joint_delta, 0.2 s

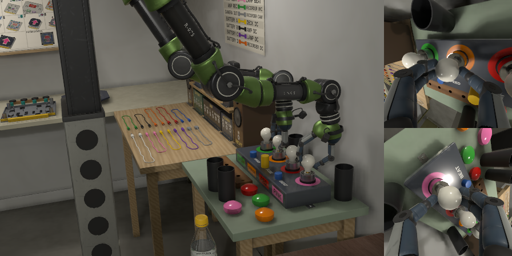R joints -3 24 60 -7 -74 -146, 569 -169 126, -41 24 -88, -77 44 47, 40, tips 0 -29 145, 12 29 147, -12 28 147. L joints -24 24 61 12 -81 106, 564 49 127, 6 47 -88, -11 -88 -47, 38, tips 0 28 146, 12 -27 147, -12 -27 147. Torso joints 815. Base. Camera -149 -1471 713, 24 92 -30, 96 -27 -6

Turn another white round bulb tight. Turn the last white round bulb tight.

R502499501492494536497t500504500i500501500m500501500 L499496506502491467484t500498500i500504500m500503500 B500500500
